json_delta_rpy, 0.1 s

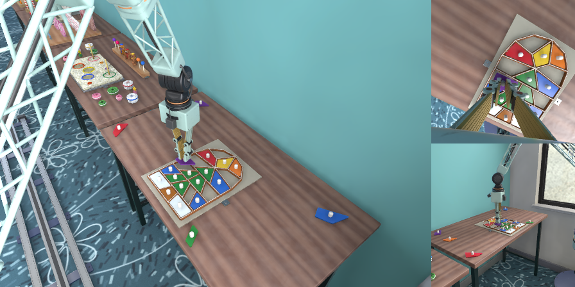R 674 372 80, 0 -1 -100, 35 -94 1, 13. Base. Camera 277 -363 863, 45 60 -66, 80 -60 0

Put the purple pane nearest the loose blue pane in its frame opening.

{"arm": {"position": {"x": -0.5, "y": 2.2, "z": -0.6}, "grip": 0.07}}
